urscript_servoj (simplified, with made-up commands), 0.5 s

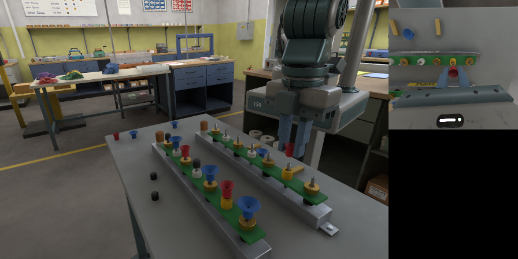R joints -55 40 -36 100 29 50 12, 519 247 126, 0 0 -100, 11 99 0, 22. Torso joints 529. Base. Camera 887 412 326, -58 -72 -40, -77 64 -4
servoj([-0.9537, 0.6897, -0.6333, 1.7515, 0.5088, 0.8698, 0.2049])
rq_move(205)
set_torso([0.529])
set_base([0.000, 0.000, 0.0000])

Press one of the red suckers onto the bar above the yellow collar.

servoj([-0.9506, 0.7079, -0.6154, 1.7768, 0.5246, 0.8190, 0.1958])
rq_move(211)
set_base([0.000, 0.000, -0.0002])
